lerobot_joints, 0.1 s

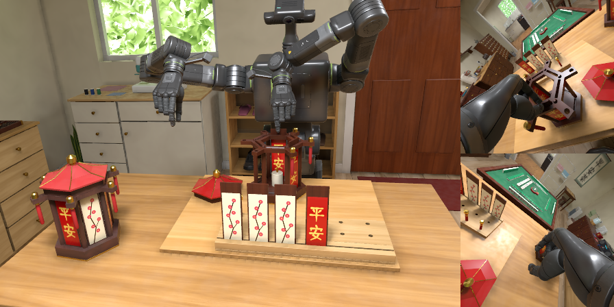R joints 123 66 -95 108 -100 76 -137, 510 -314 289, 6 0 -100, 100 1 6, 19, tips 15 23 124, 15 71 126, 7 43 74, -10 40 66, -22 39 60. L joints 140 6 -106 126 83 -81 125, 358 -25 218, 13 2 -99, -99 -11 -13, 0, tips 15 -38 124, 16 -52 126, 6 -44 63, -10 -43 56, -22 -42 51. Torso joints 241. Base. Camera 1505 74 589, -91 -21 -37, -20 98 -6
{"right_j1.pos": 123.1, "right_j2.pos": 65.7, "right_j3.pos": -94.7, "right_j4.pos": 107.5, "right_j5.pos": -100.0, "right_j6.pos": 76.2, "right_j7.pos": -137.2, "right_grip.pos": 20, "right_thumb_x.pos": 14.8, "right_thumb_y.pos": 23.4, "right_thumb_z.pos": 124.2, "right_index_x.pos": 15.0, "right_index_y.pos": 71.2, "right_index_z.pos": 125.9, "right_middle_x.pos": 6.5, "right_middle_y.pos": 43.4, "right_middle_z.pos": 74.3, "right_ring_x.pos": -9.7, "right_ring_y.pos": 40.2, "right_ring_z.pos": 65.7, "right_little_x.pos": -21.6, "right_little_y.pos": 39.0, "right_little_z.pos": 59.6, "left_j1.pos": 139.8, "left_j2.pos": 6.2, "left_j3.pos": -106.4, "left_j4.pos": 126.0, "left_j5.pos": 83.1, "left_j6.pos": -80.5, "left_j7.pos": 124.9, "left_grip.pos": 0, "left_thumb_x.pos": 14.8, "left_thumb_y.pos": -38.4, "left_thumb_z.pos": 124.0, "left_index_x.pos": 16.5, "left_index_y.pos": -52.1, "left_index_z.pos": 125.8, "left_middle_x.pos": 6.2, "left_middle_y.pos": -44.5, "left_middle_z.pos": 62.5, "left_ring_x.pos": -10.2, "left_ring_y.pos": -42.6, "left_ring_z.pos": 55.6, "left_little_x.pos": -21.9, "left_little_y.pos": -41.6, "left_little_z.pos": 51.1, "t1.pos": 240.7, "forward.pos": 0.0, "left.pos": 0.0, "turn_left.pos": 0.0}

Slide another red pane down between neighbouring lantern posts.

{"right_j1.pos": 123.2, "right_j2.pos": 65.7, "right_j3.pos": -94.7, "right_j4.pos": 107.5, "right_j5.pos": -99.9, "right_j6.pos": 76.3, "right_j7.pos": -137.2, "right_grip.pos": 19, "right_thumb_x.pos": 15.0, "right_thumb_y.pos": 23.4, "right_thumb_z.pos": 124.2, "right_index_x.pos": 14.4, "right_index_y.pos": 70.0, "right_index_z.pos": 125.6, "right_middle_x.pos": 6.5, "right_middle_y.pos": 43.4, "right_middle_z.pos": 74.4, "right_ring_x.pos": -9.7, "right_ring_y.pos": 40.4, "right_ring_z.pos": 65.7, "right_little_x.pos": -21.4, "right_little_y.pos": 39.0, "right_little_z.pos": 59.6, "left_j1.pos": 140.4, "left_j2.pos": 5.9, "left_j3.pos": -107.0, "left_j4.pos": 126.2, "left_j5.pos": 83.2, "left_j6.pos": -79.7, "left_j7.pos": 125.4, "left_grip.pos": 0, "left_thumb_x.pos": 17.6, "left_thumb_y.pos": -51.2, "left_thumb_z.pos": 119.8, "left_index_x.pos": 18.5, "left_index_y.pos": -39.9, "left_index_z.pos": 121.3, "left_middle_x.pos": 6.2, "left_middle_y.pos": -44.5, "left_middle_z.pos": 62.4, "left_ring_x.pos": -10.6, "left_ring_y.pos": -42.1, "left_ring_z.pos": 56.1, "left_little_x.pos": -21.3, "left_little_y.pos": -40.8, "left_little_z.pos": 51.4, "t1.pos": 240.1, "forward.pos": -0.1, "left.pos": 0.1, "turn_left.pos": 0.0}
